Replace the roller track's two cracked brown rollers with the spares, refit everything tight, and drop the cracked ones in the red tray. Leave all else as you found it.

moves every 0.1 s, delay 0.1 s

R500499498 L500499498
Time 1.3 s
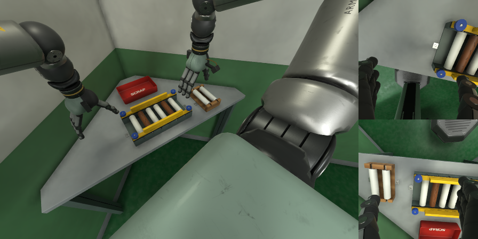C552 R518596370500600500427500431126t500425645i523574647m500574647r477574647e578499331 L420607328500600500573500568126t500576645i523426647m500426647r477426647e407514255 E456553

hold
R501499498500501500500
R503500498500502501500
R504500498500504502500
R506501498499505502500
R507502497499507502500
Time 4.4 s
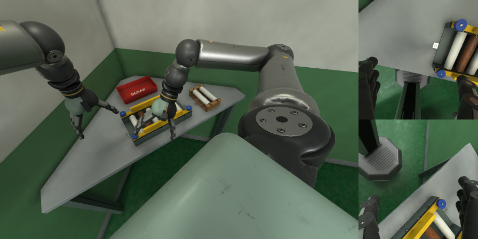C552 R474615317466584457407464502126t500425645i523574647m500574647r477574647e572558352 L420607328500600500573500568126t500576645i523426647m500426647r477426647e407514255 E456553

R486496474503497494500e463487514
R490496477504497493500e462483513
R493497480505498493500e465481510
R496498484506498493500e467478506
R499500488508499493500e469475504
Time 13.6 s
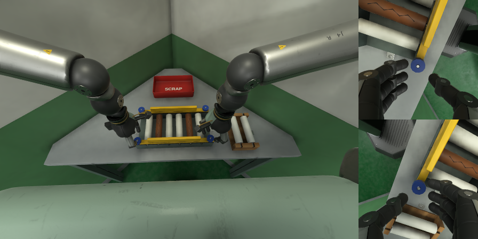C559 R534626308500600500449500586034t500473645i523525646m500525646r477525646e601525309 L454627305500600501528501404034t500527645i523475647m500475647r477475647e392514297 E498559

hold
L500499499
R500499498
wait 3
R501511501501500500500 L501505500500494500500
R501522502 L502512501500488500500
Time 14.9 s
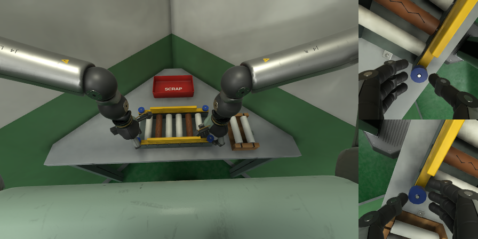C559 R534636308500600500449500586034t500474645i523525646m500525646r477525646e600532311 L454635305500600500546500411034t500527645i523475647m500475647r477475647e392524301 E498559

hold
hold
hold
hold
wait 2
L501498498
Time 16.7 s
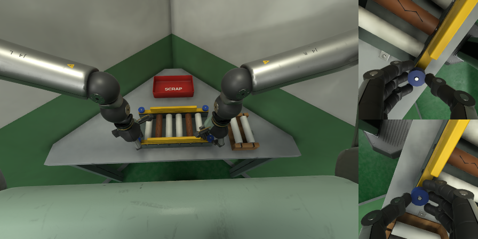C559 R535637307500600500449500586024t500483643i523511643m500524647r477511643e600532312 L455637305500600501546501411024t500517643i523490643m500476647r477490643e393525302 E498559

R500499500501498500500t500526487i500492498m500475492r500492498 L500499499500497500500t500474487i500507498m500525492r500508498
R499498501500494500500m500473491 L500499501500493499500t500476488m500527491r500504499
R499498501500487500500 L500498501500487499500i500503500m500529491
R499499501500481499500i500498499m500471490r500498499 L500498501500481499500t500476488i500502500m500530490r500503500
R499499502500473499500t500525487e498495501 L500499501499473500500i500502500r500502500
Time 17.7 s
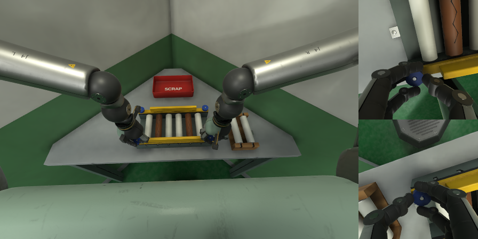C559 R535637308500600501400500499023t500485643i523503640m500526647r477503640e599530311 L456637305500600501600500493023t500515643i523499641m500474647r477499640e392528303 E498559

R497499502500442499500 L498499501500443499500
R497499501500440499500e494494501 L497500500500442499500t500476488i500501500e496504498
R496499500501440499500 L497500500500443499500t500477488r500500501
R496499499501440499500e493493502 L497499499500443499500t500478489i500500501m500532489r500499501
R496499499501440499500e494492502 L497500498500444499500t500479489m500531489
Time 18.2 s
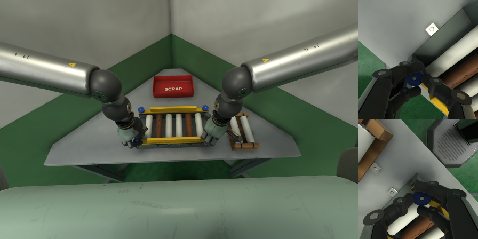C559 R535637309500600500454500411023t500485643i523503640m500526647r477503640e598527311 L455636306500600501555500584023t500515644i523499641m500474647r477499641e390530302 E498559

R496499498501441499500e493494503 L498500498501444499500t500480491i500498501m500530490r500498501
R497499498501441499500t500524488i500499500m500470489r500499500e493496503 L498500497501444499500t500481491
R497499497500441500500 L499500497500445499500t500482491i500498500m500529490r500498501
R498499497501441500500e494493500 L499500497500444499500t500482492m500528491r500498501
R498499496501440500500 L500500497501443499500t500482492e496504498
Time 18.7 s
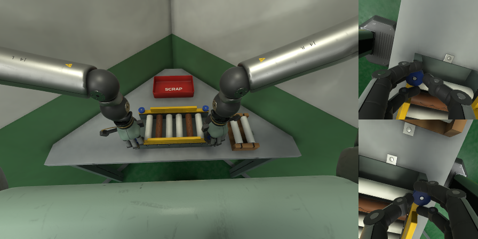C559 R534637309500600500557500418023t500485643i523502640m500526647r477502640e595524312 L454636306500600500456500590023t500515644i523497642m500474647r477497642e388532300 E498559

R499499496501440500500 L500500497501443500500
R500500496501440500500e501503501 L501500497500443500500
R501500496501440500500e504508501 L501500497500443500500
R501500497500441500500e503504501 L502500497501444499500i500499501
R502500497500441500500 L502500498501443499500t500482492
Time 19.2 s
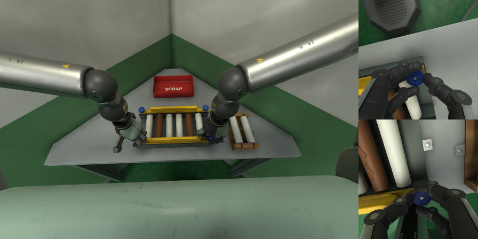C559 R533637308501600500599499515023t500485643i523502640m500526647r477502640e594524313 L453636305501600501400501506023t500516644i523497642m500475647r477497642e387534300 E498559

R502500497500441501500 L502501498500444500500m500527491e502503502
R503500498500442501500m500469488 L503501499500445500500
R503500499500441500500e499492498 L503500499500443500500
R503500500500441500500 L503501499500443499500
R503500500500446500500 L503501500500448499500t500483493i500499500m500526492r500499501e503503502
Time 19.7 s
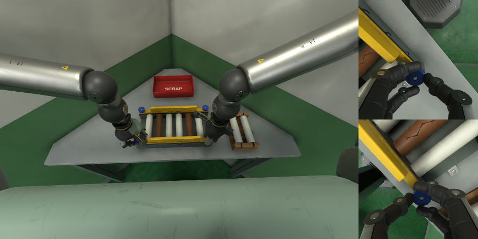C559 R534636307501600501532499595023t500485643i523502640m500526647r477502640e593521312 L454636305501600501445501416023t500516645i523496643m500475647r477496642e386536301 E498559

R502500501500466501500 L502500500500467500500
L501501501
Lt500484493r500499500
R500500501 L500501501500500500500m500525492
R500499501t500518492m500477493 L501500501t500488495m500519494
R500494503t500506498m500491498 L501495502t500496499m500507499
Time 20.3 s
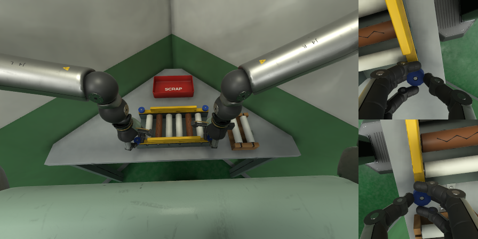C559 R534637307500600501502499600023t500485643i523502640m500526647r477502640e593520312 L454636305501600501472501404024t500517645i523495643m500476648r477495643e387537301 E498559

R500489505500504500500t500499500m500500501 L501490504500504500500t500499500m500499500
R500489504500525500500i500501500m500501500r500501500 L501490503500524500500t500499499i500499500
R500492502500547500500t500502499i500502500m500502500r500502500 L501492502501545500500t500499499i500498500m500498500r500499500
R500498500500557500500t500499500i500506502m500503500r500506502e502504501 L501498499500554501500m500497500r500498500e502495501
R500499500500559500500t500493500i500515504m500506499r500515504 L501499499500556501500t500505500i500489502m500496499r500488502
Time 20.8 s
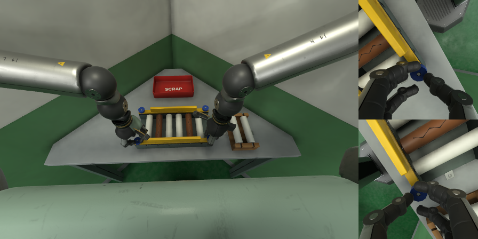C559 R534633308500600501556499583026t500483644i523504641m500527647r477504641e595520311 L455633305501600501426501432026t500518645i523494643m500475648r477494643e387534300 E498559

R500499499500559500500t500491501i500518505r500518505e502504500 L500499499500557501500t500508500i500484503m500494499r500484503e501495501
R500500498500559500500i500515504m500503500r500515504 L500499499500556500500t500508500i500485503m500496499r500484503
R500499498500559501500t500495501i500510503m500499500r500510503e502504500 L500499498500556500500i500490502m500499500
R500499499500559501500 L500499499501556500500i500494501m500501500r500494501
R500500500500559500500m500497500 L500500499501557500500m500503500e503496500
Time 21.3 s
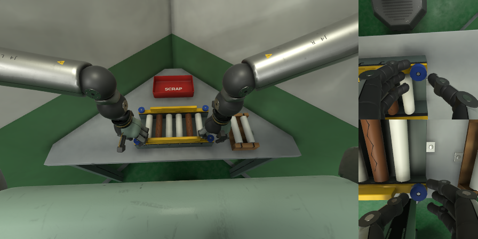C559 R534633308500600501599500488038t500474645i523523647m500530647r477523647e597522310 L455633305501600501405501530038t500526645i523477646m500470647r477477646e387532300 E498559

R500500499500560500500i500502500m500497500r500502500 L500500499500557501500m500503500
R500499499500559500500m500497500e502505501 L500499499500556501500m500503500
R500499499500558501500m500497500 L501499499500555500500m500503500
R500500499500558500500e502504500 L501500499500555500500e502496502
R501500499499560500500 L500500499501557501500
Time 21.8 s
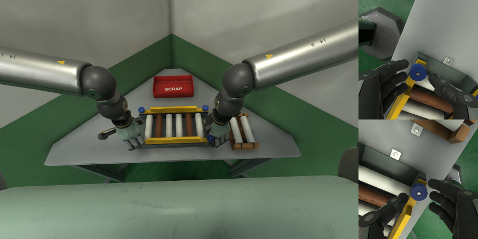C559 R534633308500600501533501405034t500474645i523525647m500526647r477525647e598525311 L455633305501600500480500598035t500527645i523475646m500474647r477475646e388530300 E498559

R500499499500558500500m500499500 L500499499501556501500
R500499499500559501500e502504500 L500499499500556500500e501497499
R500500499500560501500 L500499499500557500500
R500499499500560500500 L500499499500557500500
R500499499499560500500e501504501 L500500499500557501500e503496501
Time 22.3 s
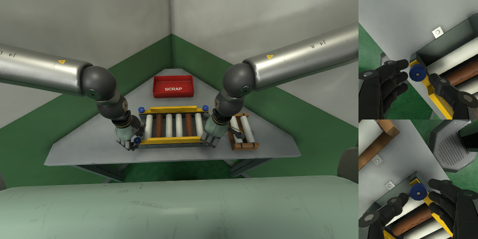C559 R534633308500600501439501421034t500474645i523525647m500525647r477525647e599527311 L454633305501600501567499574034t500527645i523475646m500475647r477475646e389528300 E498559

R500499499500559501500 L500500499501557501500
R501500499500558500500 L501499499501556500500
R501500498499558500500e501504501 L501499499500555500500e501496500
R499499499500559501500 L500499499500555500500
R500499499500559501500 L500499499500556500500
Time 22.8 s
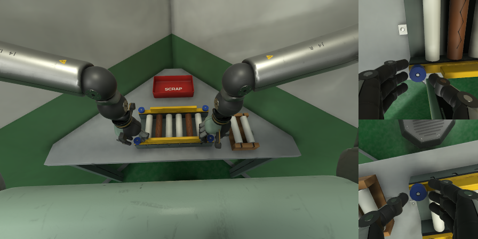C559 R534633308500600501404500529034t500474645i523525647m500525647r477525647e600530311 L455633305501600501595500468034t500527645i523475646m500475647r477475646e390526300 E498559

R500500499500560500500e501504500 L500499498500557501500e501496501
R500500499500554500500 L500500499501552501500
R500504499500535500500 L500504499500534500500
R500508499 L500508499500512500500
R500506499500502500500 L500506499
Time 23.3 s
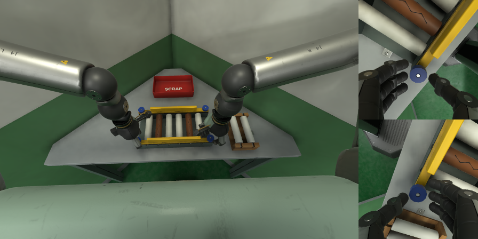C559 R534635308500600501450500587034t500474645i523525647m500525647r477525647e600533312 L454635305500600501550501413034t500527645i523475646m500475647r477475646e391526301 E498559

hold
hold
hold
R500501499t500504500i500497500m500496500r500497500 L500501499t500496500i500502500m500504500r500503500
R500502499t500505500i500495500m500495500r500495500 L500502499t500495500i500504500m500505500r500504500
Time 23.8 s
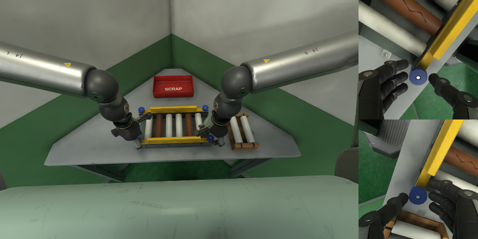C559 R534636308500600501450500587033t500474645i523525647m500525647r477525647e600533312 L454635305500600501550501413034t500527645i523475646m500475647r477475646e391527301 E498559

Rt500505500m500495500 Lt500495500m500506500r500504500
Rt500500499i500495500m500495500r500495500 L501500499t500495500i500504500m500506500r500504500
R500500498t500499500i500495500m500500499r500495500 L501500498t500500499i500504501m500500499r500504501
R501500498500496500500t500507498i500498499m500496499r500498499 L501500498500496500500i500504500m500500499r500504500
R501500498500475500500t500520493i500493497m500490497r500493497e500497499 L502500498500476500500t500499500i500499500m500503499r500499500e501499502
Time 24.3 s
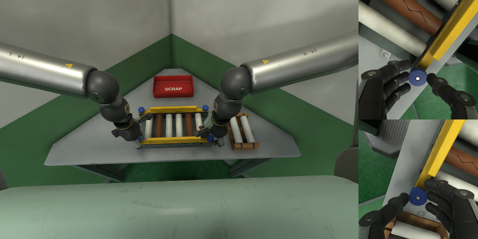C559 R535636308500600500448500586028t500477645i523518646m500522647r477518646e600534312 L455636305500600501552501415028t500523645i523481647m500477647r477482647e391527302 E498559

R502499498500454500500t500530486i500487495m500483495r500487495 L502499499500455499500t500486496i500504498m500510498r500505498
R501499499501444500500t500531484i500487495m500480493r500487495 L501499499500446499500t500475490i500510496m500517495r500511496
R500499501501441500500t500529485i500490496m500476491r500489496e498495500 L500500499500444500500t500468484i500516494m500523492r500516494e499504501
R499499502501440500500t500526486i500494498m500474490r500494498 L500500500500443500500t500474487i500510496m500523492r500510496
R497499502500440499500t500523489i500498500m500473491r500498500e495494502 L499499500500442499500t500474486i500506498m500527491
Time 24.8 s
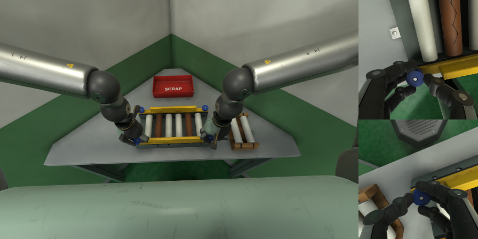C559 R535637308499600501400499504023t500484643i523504641m500525647r477503641e600531311 L455636305500600501600500492024t500516643i523494641m500474647r477493643e391529302 E498559

R497498501500440499500t500520490i500501501m500475492r500502501 L497499500500442499500t500476488m500530490r500502500
R496499500501442499500t500518492i500503502m500479494r500503502e494494502 L497499499499444499500t500478489m500529490r500501500e496503498
R496499500501442499500t500516493i500504502m500480494r500504502e492493503 L498499498500444499500t500479490i500499501m500528491r500500501
R497499499501440499500t500514494i500504502m500479494r500504502e493494502 L498500498500442499500t500481492i500498502m500524493r500499501
R497499498500441499500t500513495 L498500497500443499500t500482492i500497502m500522494r500498501
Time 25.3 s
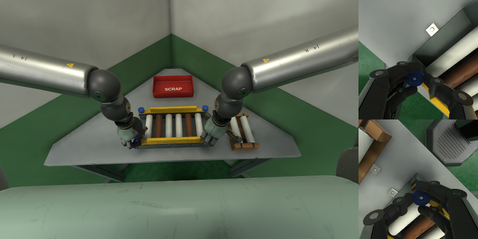C559 R535636309500600501451501413024t500484644i523506643m500525647r477506643e598528311 L455636306500600501555499584024t500516644i523495642m500474648r477493643e390531301 E498559

R497499498500440499500t500512495i500503501r500503501 L499499497500443499500t500484493i500497501m500521494
R497500498500440500500m500480494e494494502 L499500497500443499500t500485494i500497501m500520495r500497501e496504498
R498500498501441500500m500481495 L500500497500443499500t500487494i500497501m500519495r500496501
R498499498501441500500t500512496 L501500497500443500500t500487495m500521494
R499500497501441500500t500512495e495495501 L501500497500444500500t500487495m500522494e499504500
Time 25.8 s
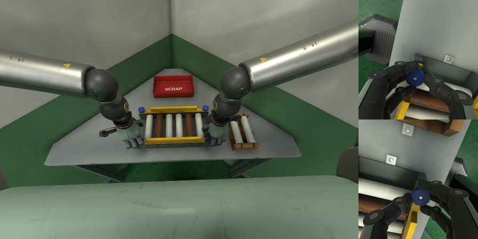C559 R534636309500600500556500417024t500483644i523509644m500524647r477509644e596526312 L454636306500600500454500589025t500517644i523491644m500475648r477490644e388534301 E498559

R499500497500440500500t500513495m500480494 L501500497501443499500t500486494m500522493r500500501
R500500497500441500500 L502500498501443499500t500485494m500521494r500503499
R500500497500441500500e497495500 L502500499500443499500e500503501
R501500497501441500500 L502500499500443500500
R501500498501441500500 L502500499500443500500
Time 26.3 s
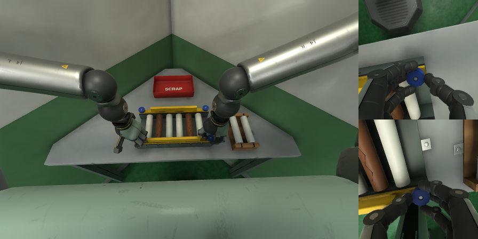C559 R534636308501600501599499514024t500483644i523509644m500524647r477509644e594523312 L454636305501600500400501502025t500518644i523490644m500476648r477491644e387535300 E498559

R501500498500442500500e505506500 L502500499500444500500t500485494r500499500
R502500498500441500500 L502500500500442500500e500503501
R502500499500442500500t500512495m500481494 L502500500501443500500
R502500499500441500500 L502500501501443500500e502503502
R502500500500445500500 L502500501500447500500
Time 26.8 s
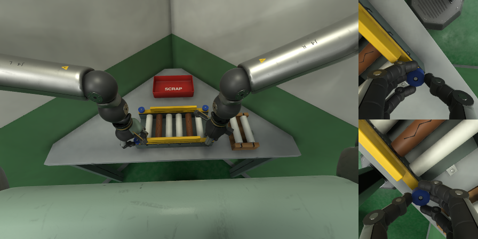C559 R534636308500600501534499594024t500482644i523509644m500524647r477509644e594523312 L454636305500600501449501414025t500518644i523490644m500476648r477490644e387537301 E498559

R501500500500465500500 L501501501500467500500
R500500500500488500500 L500501501500488500500
hold
hold
R500495501t500510496m500485496 L500495503t500489496m500516496e502491500
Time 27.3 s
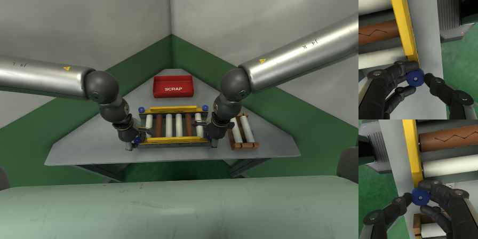C559 R534636308500600501503499600024t500482644i523509644m500524647r477509644e594522312 L454636305500600500477501403025t500518644i523490644m500476648r477490644e387538301 E498559

R500490502500504500500t500504499m500495499 L500490504501505500500t500496499m500505499e503482499
R500489502500524500500t500500499m500501500 L500489503501524500500t500499500m500499500e502481498
R500491501500546501500t500501499i500501500r500501500 L500491502501545500500t500499499i500499500r500499500e502486498
R500497500500558501500t500499500i500502500m500503500r500502500 L500497500500556500500t500501499i500498500m500496500r500498500e502493499
R500499499500559500500t500494501i500510502m500505500r500510502 L500499499500557501500t500506500i500490502m500495500r500491502
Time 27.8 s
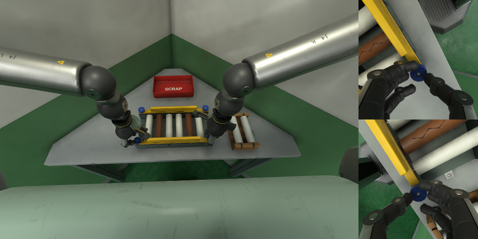C559 R534633308500600501557500582025t500482644i523510644m500524647r477510644e597521310 L454633305501600501429501429025t500518644i523490644m500476648r477489644e388531300 E498559

R500499499500559500500t500492501i500513503m500506500r500513503e500504501 L501499499500557501500t500508500i500487502m500495499r500487502
R500500499500558500500i500512502m500504499r500512502 L501500499500556500500i500488502m500498499
R500500499500559500500i500508501m500501499r500508501 L500500499500557500500m500500499r500492501e501496500
R500499499500559501500m500498500 L500499499501557500500i500496501m500502500r500496501
R500499499500558501500m500497500e503505500 L500499499501556501500m500502500
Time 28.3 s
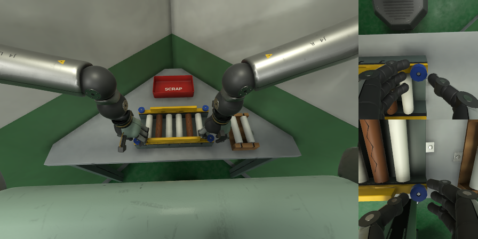C559 R534633308500600501599500487036t500474645i523524646m500528646r477524646e598524311 L455633305501600501404501527036t500526644i523476646m500473647r477476646e388529300 E498559

R501500499500560500500t500499500m500497500 L500499498500557501500m500502500
R500500499499560500500e500504501 L500499499500557501500
R500499499499560501500 L500500499500557500500
R500499499500559500500 L500500499500557500500
R500500498500558500500e500504501 L500499499500556500500
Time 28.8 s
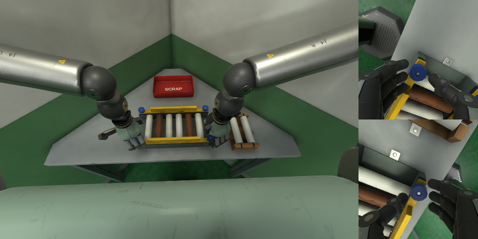C559 R534633308500600500532500405034t500474645i523524646m500526647r477524646e599527311 L454633305501600501477500597034t500526644i523476647m500474647r477475646e389529300 E498559

R500500499500558500500 L500499499501556501500
R500499499500558500500 L500499499501556501500
R500499499500558500500e501504500 L501499499500556500500e502497501
R500499499500559501500 L501500499500557500500
R500499499500560501500 L500500499500557500500
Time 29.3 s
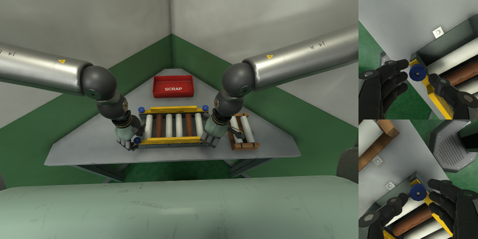C559 R534633308500600501430501428034t500474645i523524646m500526647r477524646e600529311 L455633305501600501574499567034t500526644i523476647m500474647r477475646e389527300 E498559

R500500499500559500500e501504501 L500499499500557501500e501496501
R501500499499559500500 L500499499501557500500
R500499499500559501500e501503500 L500499498501557500500e502495499
R500499499500560501500 L500500498500557501500
R500499499500560500500 L500499499500558501500
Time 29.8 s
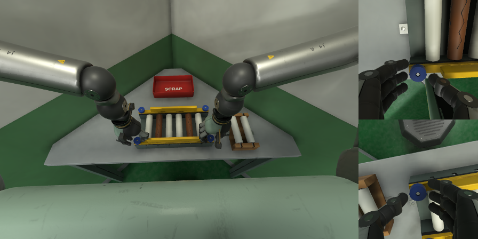C559 R534633308500600501404500530034t500474645i523524646m500526647r477524646e601531311 L455633305500600501595500469034t500526644i523476647m500474647r477475646e390525300 E498559

R500500499499559500500e500504501 L500499499500557500500e501496499
R500501499500555500500 L500500500500553500500
R500504499500534500500 L500504499500533500500
R500507498500512501500 L500508499
R500506499 L500506499500502500500
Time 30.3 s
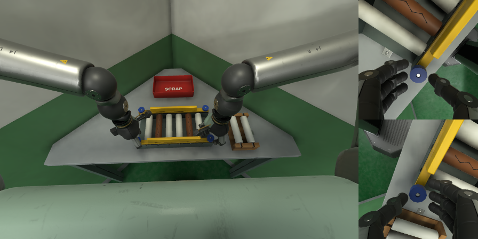C559 R534634308500600500450500587034t500474645i523524646m500526647r477524646e601533311 L454634305501600501551500414034t500526644i523476647m500474647r477475646e391524300 E498559

R500502499500500500500
hold
hold
R500500499t500504500i500497500m500497500r500497500 L500501499t500498500i500503500m500504500r500503500
R500502499t500505500i500496500m500495500r500496500 L500502499t500496500i500505500m500505500r500505500
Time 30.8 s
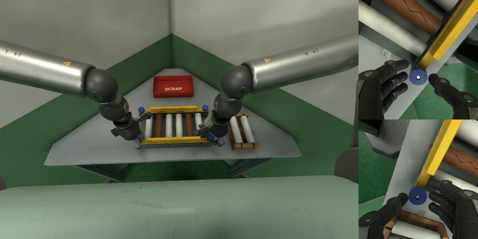C559 R534635308500600500451500587034t500474645i523524646m500525646r477524646e601535312 L454635305501600501550500414034t500526644i523476647m500475647r477476647e391526301 E498559

Rt500505500i500496500 Li500505500m500505500
R500500498t500499500i500496500m500495500r500496500 L501500498t500496500i500505500m500505500r500505500
Ri500496500m500501500r500496500 Lt500501500i500505500m500501500r500505500
R501500498500496500500i500496501r500496501 L501500498500496500500t500495498i500502499m500504498r500502499
R502500498500476500500t500508498i500499500m500496499r500499500e501497499 L502500498500476500500t500483494i500508497m500511496r500507497
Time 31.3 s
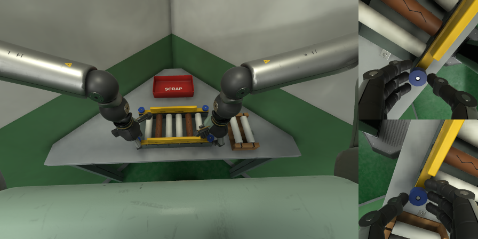C559 R534636308500600500448500586031t500475645i523518646m500523647r477518646e601535311 L455636305501600501552500415028t500523644i523483646m500478647r477483646e391526301 E498559

R502500499501454500500t500519494i500494498m500490498r500494498 L502500498500456500500t500472487i500513495m500518494r500513495
R501499499501443500500t500527489i500490496m500485496r500490496e499495500 L502499499500446500500t500471486i500513495m500520493r500513495e500503501
R500499499500441500500t500527487i500488495m500482494r500488495 L501499500500443500500i500510496m500524492r500511496
R499499501500442499500t500527486i500490496m500478492r500490496 L499499501500444499500t500475487i500506498m500527491
R498499501501442499500t500523488i500495498r500495498e496494501 L498499501500444499500t500476488m500530490e498503499
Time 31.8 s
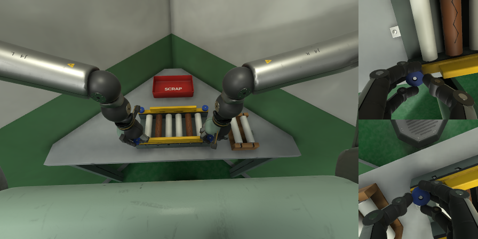C559 R535636308500600500400500505023t500484643i523506642m500525647r477506642e600533311 L455636305500600501600500493024t500516643i523497641m500474647r477497641e390528302 E498559

R497499500501440499500t500524488m500473490r500497499 L498499501500443499500t500477489r500501501
R497499500500440499500t500522490i500501501m500473491r500499500 L498499500500442499500t500479490i500499501m500529490r500499501
R497499499500441499500t500520491i500502502m500474492r500501501e495494501 L498499499500443499500t500481492i500498502m500525493r500497502e497504499
R497499498500441500500t500518492i500503502m500478494 L498499499500443499500t500483493i500496502m500522494
R497499498501441500500t500517493m500481495r500503502 L498500498501443499500t500485494i500496502m500520495r500496502
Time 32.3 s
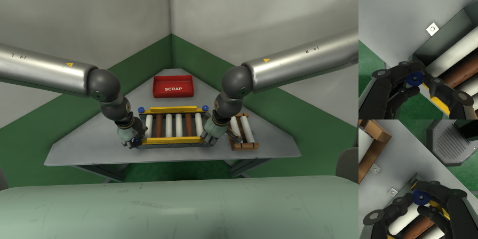C559 R535636309500600500442500419023t500484644i523506643m500525647r477505642e600531311 L455636306500600500563500577024t500516643i523498642m500474647r477496642e390530301 E498559

R498499498501441499500t500515494i500502501m500482495e494494502 L498500498501443500500t500488495i500496502m500519495r500496502
R498499497501442499500t500513495i500503501r500503501 L499500497500444499500t500490496i500496502m500518496
R498500497500441499500t500512495m500483496r500503501 L499500497500444499500t500491497m500517496e498503499
R499500497500441499500t500511496i500503501m500484496r500503501 L500500497500444499500t500492497i500497501m500517496r500497501
R500500497501441500500t500510497m500483496r500503501e496494500 L500500498500443500500m500518495
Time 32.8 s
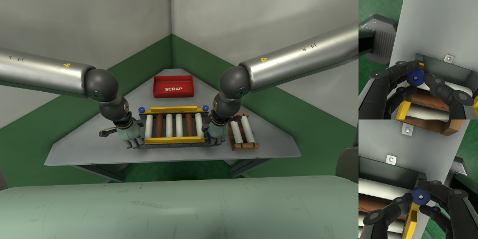C559 R534636309500600500556500417024t500483644i523509644m500525648r477509644e597528312 L454636306501600501454500589025t500518644i523492644m500476647r477492644e388532301 E498559

R500500497501441500500t500509497m500481495 L500500498500443500500t500492497i500498500m500517495
R500500498500441500500m500482495 L501500498500444500500e498503500
R500500498500440500500m500486496 L501500498500442499500t500491497m500517495
R501500498501442500500t500509496m500487496r500501500e497494500 L501500498500444500500t500488496i500501500m500518495r500501500
R501500498501442500500t500508497i500502500 L501501499500444500500t500486494i500502499r500502499
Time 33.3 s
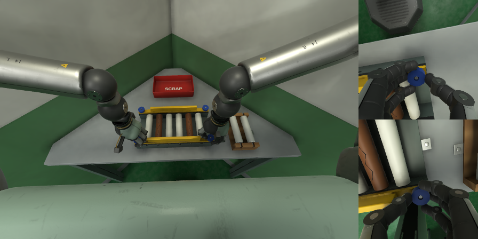C559 R534636308500600501599500513024t500482645i523510644m500524647r477511644e595524312 L454636305501600500400501502025t500519645i523490644m500477647r477490644e387534300 E498559

R501500499500441500500m500484495 L501501499501443500500m500518494e499503501
R501500499500441500500t500510496i500501500 L501500499501442499500i500502499m500519494
R501500499500441500500t500512495i500499500m500483495r500499500e497493499 L502500499500443499500t500486495
R501500499500440500500t500514495i500498500m500482495r500498500 L502500499500443499500t500485495i500502500m500520494r500501500
R501500499500445500500t500514494i500497499r500498499 L502500500500447500500t500484494e503501503
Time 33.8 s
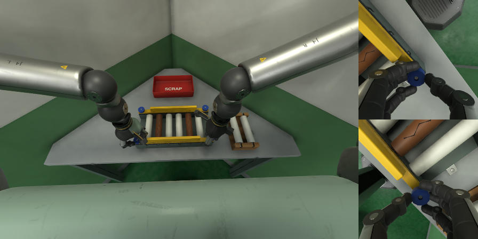C559 R534636308500600500533500594024t500482645i523510644m500524647r477511644e594521312 L454636305501600501449501414025t500519644i523493643m500477647r477492644e386537300 E498559

R500500500500466500500m500481494r500497499 L501500500500467500500
R500500500500487500500t500513495r500499500 L501501500500487500500t500486495
Rt500512495 Lt500487495i500499500m500519494
Rt500512496i500500501m500482495 Lt500488496m500517495r500499500
Rt500509497m500486496 L500499500t500491497m500513496
R499494501t500503499i500501500m500495499 L500494501t500497499m500504499
